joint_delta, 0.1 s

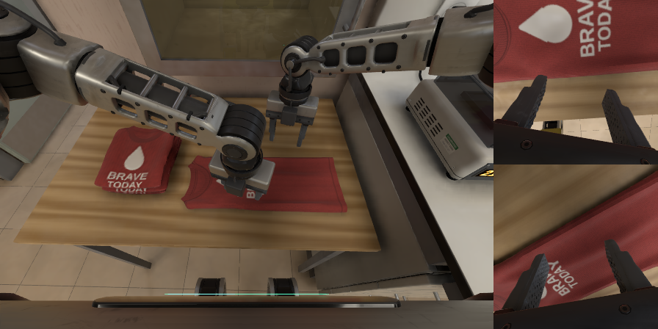R joints 92 21 -114 79 -77 72 -109, 476 -105 844, -12 -1 -99, -30 -95 4, 63. L joints 89 15 -110 115 75 -74 85, 323 9 844, 9 0 -100, -33 -94 -4, 63. Torso joints 400. Base. Head 0 56. Camera 111 0 1261, 56 0 -83, 0 -100 0

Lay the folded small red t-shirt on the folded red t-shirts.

R491484508488498500455500 L488473509487491491571500 E499499
